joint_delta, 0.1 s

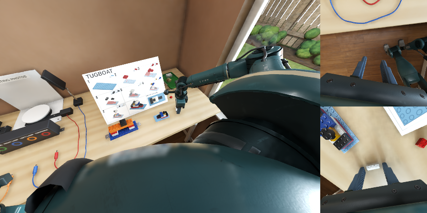R joints 75 74 -111 101 -102 57 -20, 365 -409 794, -1 0 -100, 78 -62 -1, 47. L joints 94 77 -124 132 70 -67 -153, 295 299 869, 0 -2 -100, -52 -85 2, 38. Torso joints 429. Base. Head -38 51. Camera 90 -47 1352, 50 -39 -77, -61 -79 0

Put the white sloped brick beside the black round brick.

R500500500500500500500460 B500500500
